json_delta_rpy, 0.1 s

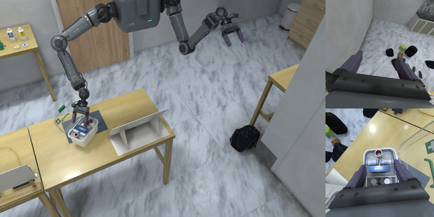R 376 -586 968, 47 -42 -78, -67 -75 -1, 78. L 573 443 1502, 86 8 -50, 9 -100 0, 94. Base. Camera 1688 -587 2465, -60 30 -74, 41 91 3

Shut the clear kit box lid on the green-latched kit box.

{"right": {"position": {"x": -10.4, "y": -0.5, "z": 21.8}, "rotation": {"roll": -0.4, "pitch": -0.7, "yaw": 7.0}}}
